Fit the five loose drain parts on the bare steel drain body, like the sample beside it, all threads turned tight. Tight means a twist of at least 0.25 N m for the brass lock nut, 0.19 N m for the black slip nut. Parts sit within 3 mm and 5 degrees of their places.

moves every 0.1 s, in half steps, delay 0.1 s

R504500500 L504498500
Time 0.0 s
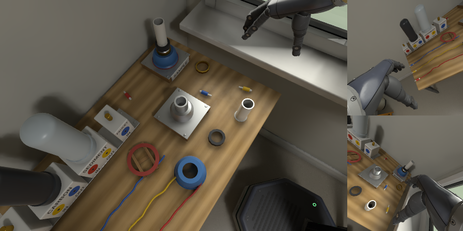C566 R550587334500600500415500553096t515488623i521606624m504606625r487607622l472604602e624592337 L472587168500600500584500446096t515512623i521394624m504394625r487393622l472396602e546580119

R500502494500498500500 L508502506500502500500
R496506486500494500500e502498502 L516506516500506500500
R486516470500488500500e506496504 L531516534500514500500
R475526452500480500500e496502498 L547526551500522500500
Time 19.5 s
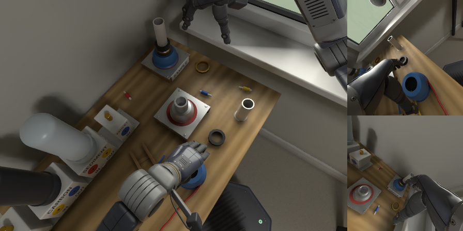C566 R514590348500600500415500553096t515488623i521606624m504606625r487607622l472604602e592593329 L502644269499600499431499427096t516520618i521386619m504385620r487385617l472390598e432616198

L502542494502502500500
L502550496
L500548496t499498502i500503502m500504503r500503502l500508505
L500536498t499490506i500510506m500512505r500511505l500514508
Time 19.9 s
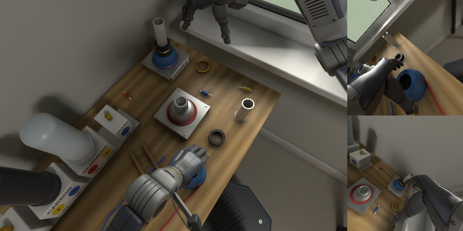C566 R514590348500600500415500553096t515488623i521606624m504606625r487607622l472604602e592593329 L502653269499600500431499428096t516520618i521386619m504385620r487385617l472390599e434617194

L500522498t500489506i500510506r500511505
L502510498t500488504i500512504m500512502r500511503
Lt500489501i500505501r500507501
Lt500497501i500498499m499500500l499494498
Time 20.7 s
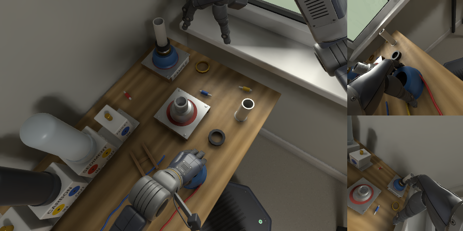C566 R514590348500600500415500553096t515488623i521606624m504606625r487607622l472604602e592593329 L502657269499600500431499428096t516507624i521393624m504395625r487399622l472402605e435618192

Lt498484503m501510501r501504501
Li499510503r501504501
Lr500504501
hold
Lr500502500
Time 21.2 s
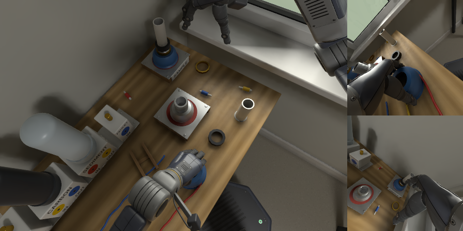C566 R514590348500600500415500553096t515488623i521606624m504606625r487607622l472604602e592593329 L502657269500600500431500428095t515506625i521396624m504397625r487402622l472401605e435618191

hold
L500498498
L500488500
L502474502
L500452514
L496434530
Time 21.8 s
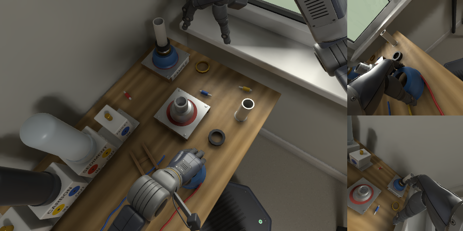C566 R514590348500600500415500553096t515488623i521606624m504606625r487607622l472604602e592593329 L502655269499600500431499428095t515506625i521396625m504397625r487401622l472401605e435618193

L495428550t499484502i499508502m501509500r501503500l500501500
L495430566
L493430574e479458600
L493430578e483450594
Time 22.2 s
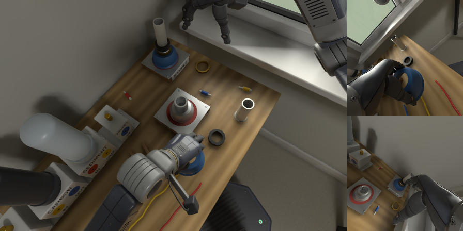C566 R514590348500600500415500553096t515488623i521606624m504606625r487607622l472604602e592593329 L500638282499600499431499428093t515505625i521398625m504398625r487402622l473405607e430612215

L491436580e491452586
L491446584e499456580
L491464592r501504500e507464572
L489482596e517474566
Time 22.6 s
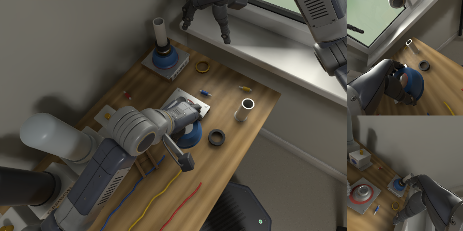C566 R514590348500600500415500553096t515488623i521606624m504606625r487607622l472604602e592593329 L499625300499600499431499428093t515505625i521398625m504398625r487402622l473406607e431602233

L489494592e519478558
L491500578e519482548
L493506552
L496510524
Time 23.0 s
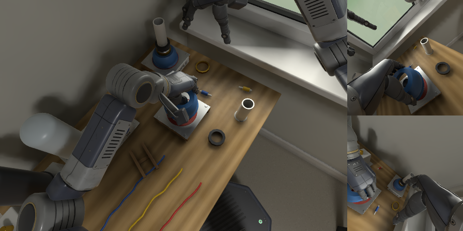C566 R514590349500600500415500553096t515488623i521606624m504606625r487607622l472604602e592593328 L497624320499600499431499428093t515506625i521398625m504398625r487403621l473406607e435598244

L498508506
hold
hold
hold
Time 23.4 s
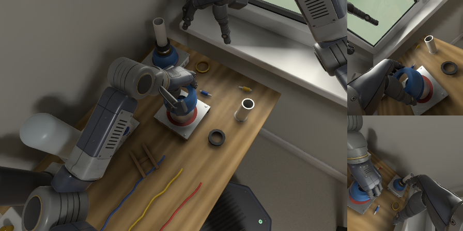C566 R514590348500600500415500553096t515488623i521606624m504606625r487607622l472604602e592593328 L497626322499600500431499428093t515506625i521398625m504398625r487403621l473406607e435599244

L498500498500500498500
L498500496500500494500
L498502496500500494500
L498504496498500494500
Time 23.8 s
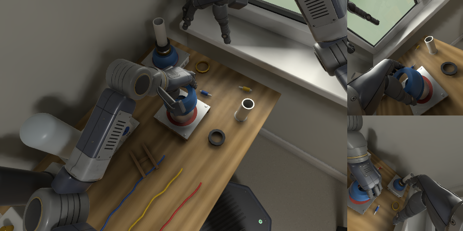C566 R514590348500600500415500553096t515488623i521606624m504606625r487607622l472604602e592593328 L497627322502600499431501428093t515506625i521398625m504398625r487403621l473405607e435600243

L498510496
L498518498
L500532498
L500544498
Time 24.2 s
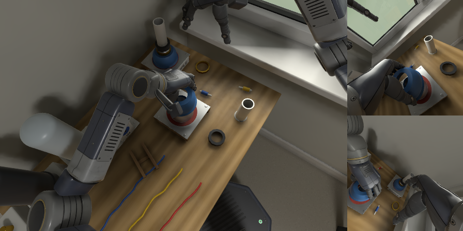C566 R514590348500600500415500553096t515488623i521606624m504606625r487607622l472604602e592593328 L496631321504600498431502428093t515506625i521398625m504398625r487403621l473405607e436603242

L500548498t499485502i499507502m501508501r500503501
L500548496e506522488
L502550496e504520488
L500550498
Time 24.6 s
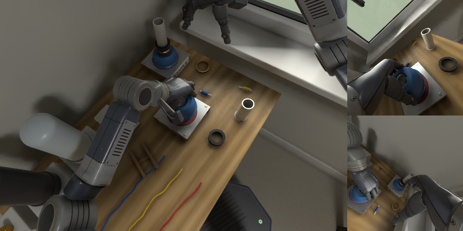C566 R515590348500600500415500553096t515488623i521606624m504606625r487607622l472604602e592593328 L497641321504600499431502428093t515506625i521397625m505399626r487403622l473405607e437608239

L496544500
L496526500
L498512498
hold
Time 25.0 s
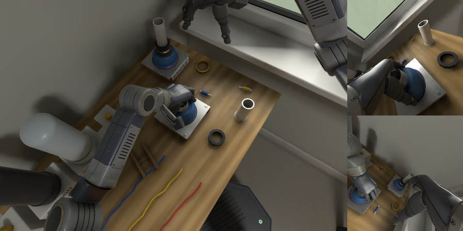C566 R514590348500600500415500553096t515488623i521606624m504606625r487607622l472604602e592593329 L496648321504600499431502428093t515506625i521397625m505399626r487403622l473405607e438611238

hold
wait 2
Ri499500500m500493500r500499500
Ri497500500m500467494r500480501l501492504
Ri495500500m501445473r501448487l503463506
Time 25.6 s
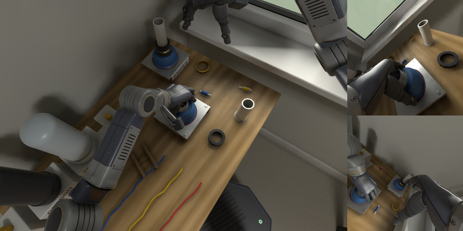C566 R514590348500600500415500553096t515488623i521606624m504602625r487606622l472604602e592593329 L496648321504600499431502428093t515506625i521397625m505399626r487403622l473405607e438612238

Ri495500500m502449457r502437457l507439486
Rm502472461r502458447l506447460
Rm501491478r502486461l505473456
Rm500497491r501499487l501496474
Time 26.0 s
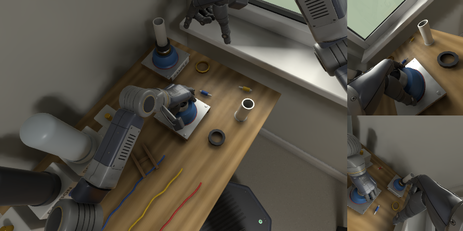C566 R515590348500600500415500553072t515488623i515605624m506544582r489540576l479539579e592593329 L496648321504600499431502428093t515506625i521397625m505399626r487403622l473404607e438612238

Rm500500494r500500498l500500491
Rr500500498
Rr500501497l500500498
R500502500500498500500t500506502i500490502r500500497l500500497 Lt499491501i499504501m500504500r501502500l500499499
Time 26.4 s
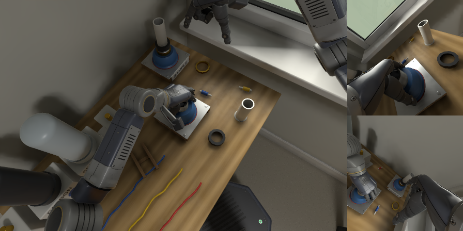C566 R514590348500600500415500553072t515488623i515605624m506544574r490540568l479538563e592593329 L496648321504600499431502428093t515506625i521397625m505399626r487403622l473404607e438612238

R500514506502494500500t500512502e510504498 Lt500499500i500501500m500501500r500501500l500499500
R502532514502488500500t500511501i500491501r500500499l500500498 L498500498t500501500i500499500m500499500r500499500
R504554524504480500500t500510500i500495500 Lt500503500i500497499m500498500r500497500l500497499
R505574534506472500500t500502499i500496500 Lt500503499i500496498m500497500r500496500l500496498
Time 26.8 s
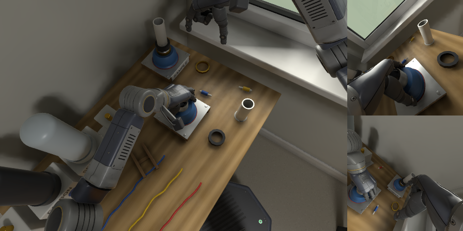C566 R515594350500600501413500549056t515498625i515595626m506544574r490540566l479539560e594595328 L496648321504600499431502428095t515507624i522397625m505398625r487403622l473404607e438612238

R505586540508466500500t500503500i500496500 L500496498t500506498i500494497m500494499r500491499l500493497
R507590542508464500500t500506500i500493500 L502492498t500511495i499490494m500491496r500487496l500490494
R507592542508464500500t500502500i500499500 L502482496t500509496i499494497r501489496
R507592544510464500500e506530482 L502466496l500493495
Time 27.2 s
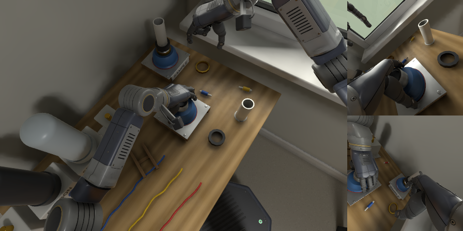C566 R516615360500600506403498523046t515505625i515588625m506544574r490540566l478539560e597608322 L496647321504600498431501428096t515516621i521388620m505390623r487391620l473395602e438611238

R505592544510464500500e500522486 L500444498l499495497
R505590542508466500500e492516492 L500432496m499499500
R505584538508468500500 L498440490r500499500
R504570532508472500500 L498456486
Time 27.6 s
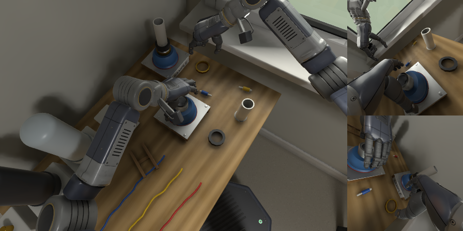C566 R517635371498599511400498497048t515504624i515590626m506544574r490540566l478539560e596612320 L496636321504600499431502428096t515519619i521387620m504387621r488387618l472389598e436605240

R504548520506480500500 L496472486
R502526510504488500500 L494482478
R502508504 L489482460e484496472
L483482438e477500454
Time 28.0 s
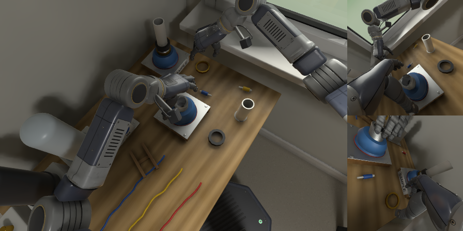C566 R518645375496599514401498484048t515504624i515590626m506544574r490540566l478539560e594612320 L495630317504600499431502428096t515519619i521387620m504386621r488386618l472389598e433604237

L475486416e477512432
L471492402e479520416
L469494400e485520410
L470494398e493520408
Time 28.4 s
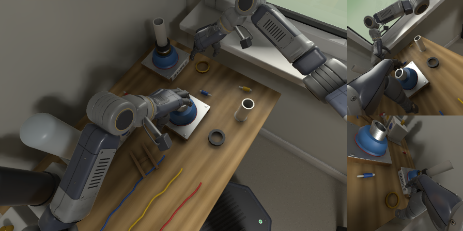C566 R518644375496599514401498484048t515504624i515590626m506544574r490540566l478539560e594612320 L489627299504600499431502428096t515519619i521387620m504386621r488386618l472389598e428607220

L470492398e499518402
R500500498 L471494402e507518402
L473494410e513516410
L479494426e515512426
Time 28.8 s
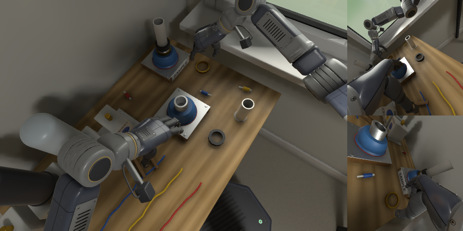C566 R518644375496599514401498484048t515504624i515590626m506544574r490540566l478539560e594612320 L482626278504600499431502428096t515519619i521387620m504387621r488386618l472389598e430611198

L485496448e513508450
L492498470e508504472
L498500488e500500490
hold
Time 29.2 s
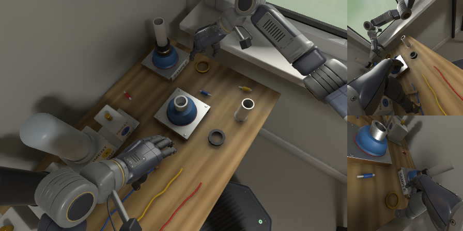C566 R518645375496599514401498484048t515504624i515590626m506544574r490540566l478539560e594612320 L479625268504600499431502428096t515519619i521387620m504387621r488386618l472389598e432613190

hold
hold
hold
R502506498
R502516498
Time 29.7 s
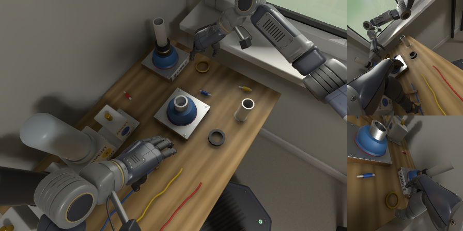C566 R518645375496599514401498484048t515504624i515590626m506544574r490540566l478539560e594612320 L479625268504600498431502428096t515519619i521387620m504387621r488386618l472389598e431612190

R502530500
R502542500
R502550498
R500548498
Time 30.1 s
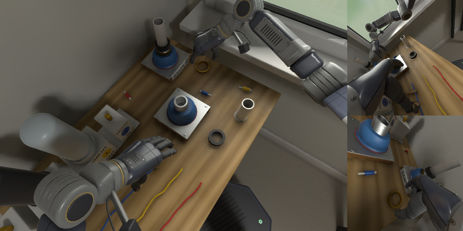C566 R518652375496599514401498484048t515504624i515590626m506544574r490540566l478539560e593616318 L479625268504600498431501428096t515519619i521387620m504387621r488386618l472389598e431612190

R500534498
R502520498t500504500i500496500
R502510498t500512500i500489500
R502506498i500489500
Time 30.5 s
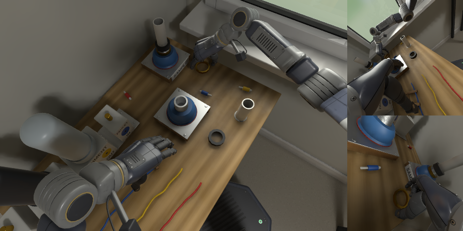C566 R518659375496599514401499484045t515506624i515588626m506544574r490540566l478539560e593617316 L479625268504600498431501428096t515519619i521387620m504387621r488386618l472389598e431612190

R502504498t500511500i500489500
R500506498t500501500i500499500
Rt501505500i501495500m500500498r500500499l501501498
Rt501510499i501492499m500500497r500500497
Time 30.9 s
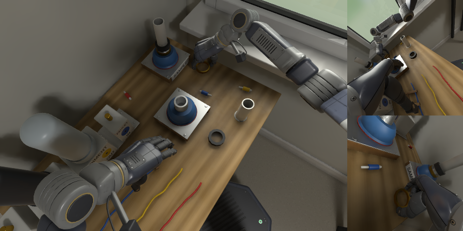C566 R518659375496599515401499484037t515510624i515581626m506544574r490540566l478539560e592617316 L479625268504600498431501428096t515519619i521387620m504387621r488386618l472389598e431612190

Rt501512499i501491499m500500497l501500497
Rt501514499i501489499m500500497r500500497l501500497
R502504498m500500497r500500497
R502494498m500500497r500500497l500500498
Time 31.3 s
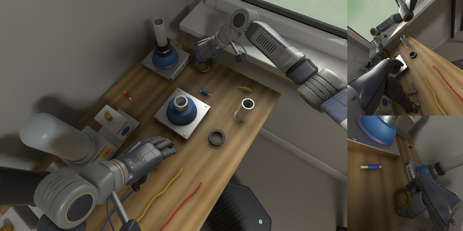C566 R518659375497599515401499484036t515511624i516579625m506544570r490540562l479539556e592617316 L479625268504600498431501428096t515519619i521387620m504387621r488386618l472389598e431612190

R500478494m500500497r500500497l500500498
R492452478t501513499i501488499m501500497l500500498e512490506
R485432460m501500497r500501497l500501498 L502498496
R479430438
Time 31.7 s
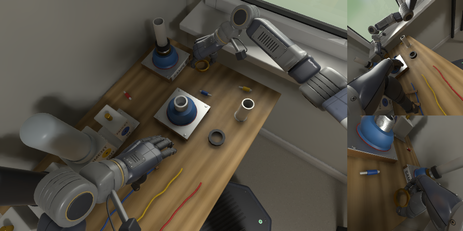C566 R516651371496599514401499484035t515512624i516580626m507544566r490540559l479540553e595616317 L479625268504600498431501428096t515519619i521387620m504387621r488386618l472389598e431612190

R473434422m500500497l500501498
R469438414m500501498r499501499
R467440414
R467442414
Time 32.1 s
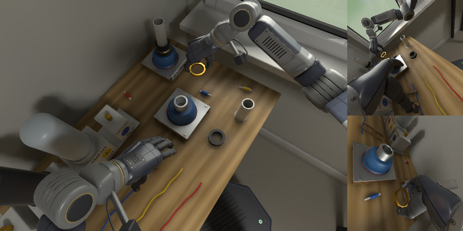C566 R509637354496599515401499484036t515512624i516580626m507545563r490541557l478541552e595617316 L479625268504600498431501428096t515519619i521387620m504387621r488386618l472389598e431612190

R467442414r500501499l500501499e488488510
R467452410
R467466406
R467482410
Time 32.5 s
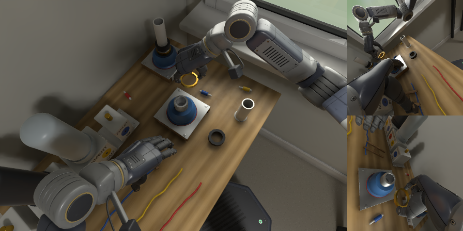C566 R501627335496599515401499484036t515512624i516580626m507545563r490542556l478542551e592616317 L479625268504600498431501428096t515519619i521387620m504387621r488386618l472389598e431612190

R469494420
R479506446
R492512472
R498510488
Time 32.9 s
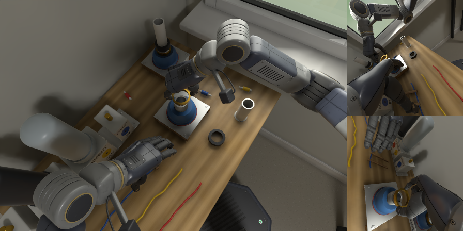C566 R496628322496599514401499484036t515512624i516580626m507545563r490542556l478542551e588618316 L479625268504600498431502428096t515519619i521387620m504387621r488386618l472389598e431612190

hold
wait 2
R504500498
R504504496
R504510496
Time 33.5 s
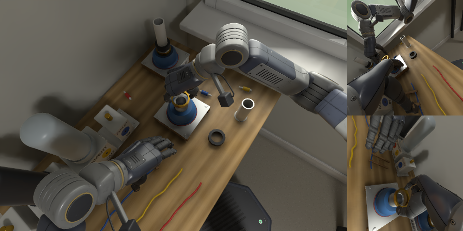C566 R496629322496599514401499484036t515512624i516580626m507545563r490542556l478542551e588619315 L479625268504600498431501428096t515519619i521387620m504387621r488386618l472389598e431612190

R502512498
R502514500
R502514500
R502508498
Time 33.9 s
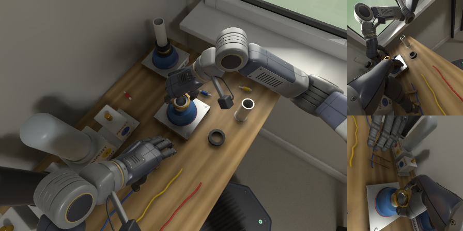C566 R496632322496599514401499484036t515512624i516580626m507545563r490542556l478542551e589621314 L479625268504600498431501428096t515519619i521387620m504387621r488386618l472389598e431612190

hold
hold
R502508498
R502518498
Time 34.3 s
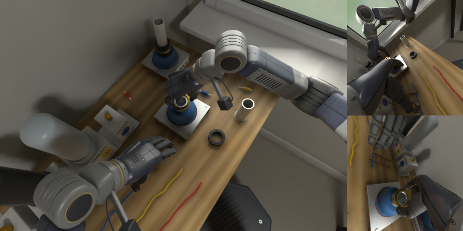C566 R496633322496599514401498484036t515512624i516580626m507545563r490542556l478542551e589621313 L479625268504600498431501428096t515519619i521387620m504387621r488386618l472389598e431612190

R502522498
R504520498e508506494
R504512498
hold
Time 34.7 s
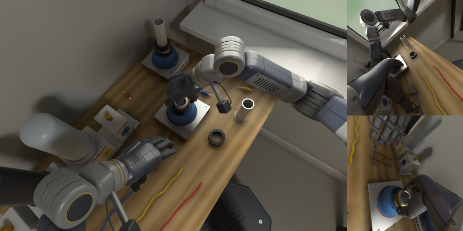C566 R496637322496599514401499484036t514512624i516581626m507545563r490542556l478542551e590623312 L479625268504600498431501428096t515519619i521387620m504387621r488386618l472389598e431612190

hold
Rt502509499i500490499r500501500
Rt501503500i500497500
Rt500499500i500501500r500499500
Rt500498500i501502500r500499500
Rt500497500i500503500
Rt500496500i500504500
Rt501491500i500509500m500499505r500500503l500499504
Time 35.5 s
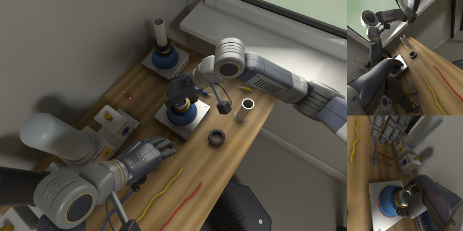C566 R496638322496599514401499484041t514509624i515585626m507545563r490542556l478542551e590623312 L479625268504600498431501428096t515519619i521387620m504387621r488386618l472389598e431612190

Rm500498507r500499504l500499503
Rm500498508r500499507l501498506
Rm499500506l500500503
Rr500499504l500500503
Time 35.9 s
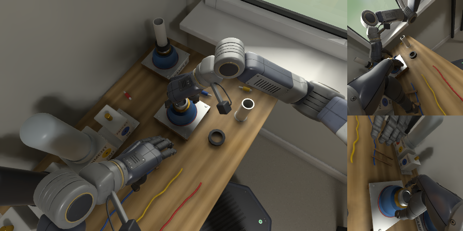C566 R496638322496599514401499484051t515501624i515592626m507543572r490541563l478540556e590623312 L479625268504600498431501428096t515519619i521387620m504387621r488386618l472389598e431612190

Rm500501502r500500502l500500502
Rr500500502
R500502500492500498500m500500501
R500506502484500496500l500500501
R502508502482500494500
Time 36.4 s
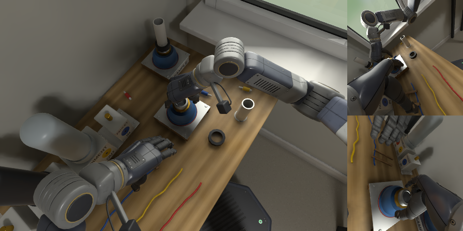C566 R496638322497599510401499484052t515501624i515592626m506544574r490540565l478540558e589623312 L479625268504600498431501428096t515519619i521387620m504387621r488386618l472389598e431612190

R498508498484500494500
R480504478490500498500l501499501
R461500457496500500500
R457498457
